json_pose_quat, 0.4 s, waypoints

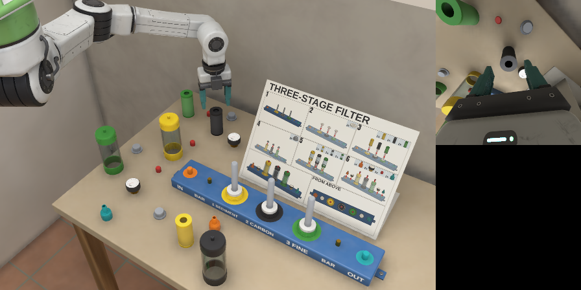R 872 -131 124, 0 0 -100, 61 -79 0, 66. Base. Camera -144 -689 1002, 65 35 -68, 45 -89 -3
{"arm": {"position": [0.872, -0.131, 0.124], "rotation": [0.001, -0.946, -0.323, 0.001], "gripper": 0.066}, "base": [0.000, 0.000, 0.000]}

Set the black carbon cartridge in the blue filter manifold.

{"arm": {"position": [0.872, -0.131, 0.064], "rotation": [0.001, -0.946, -0.323, 0.000]}}
